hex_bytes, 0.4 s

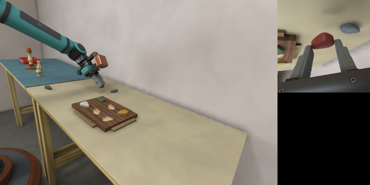R -195 262 820, 66 74 -13, 19 0 98, 39. Camera 327, 3 34 94, 100 -9 0

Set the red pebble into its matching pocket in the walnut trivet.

6FC5618FF595810554AC1
